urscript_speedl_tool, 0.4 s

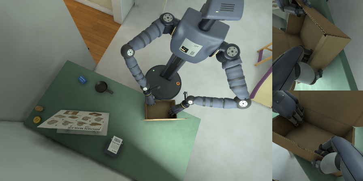R 224 1159 241, 40 91 10, 12 5 -99, 0, tips 17 39 124, 22 51 124, 2 50 124, -12 50 120, -26 48 109. L 404 1167 134, 16 87 -47, 99 -16 2, 20, tips 15 -40 122, 20 -76 125, 4 -73 125, -13 -72 122, -27 -74 109. Base. Camera 1981, 5 96 28, 100 -5 0

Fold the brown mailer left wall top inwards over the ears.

speedl(in_tool([0.003, 0.002, 0.001, 0.00, 0.00, 0.00]), a=5) # right
rq_move(255) # right
set_thumb([0.000, 0.000, 0.000]) # right
set_index([0.000, 0.000, 0.000]) # right
set_middle([0.000, 0.000, 0.000]) # right
set_ring([0.000, 0.000, 0.000]) # right
set_little([0.000, 0.000, 0.000]) # right
speedl(in_tool([0.001, -0.001, 0.001, 0.16, 0.01, -0.09]), a=5) # left
rq_move(255) # left
set_thumb([-0.001, -0.003, -0.001]) # left
set_index([0.001, 0.005, -0.003]) # left
set_middle([0.002, 0.004, -0.002]) # left
set_ring([0.000, 0.005, 0.000]) # left
set_little([0.000, 0.007, 0.000]) # left
set_base([0.000, 0.000, 0.000])
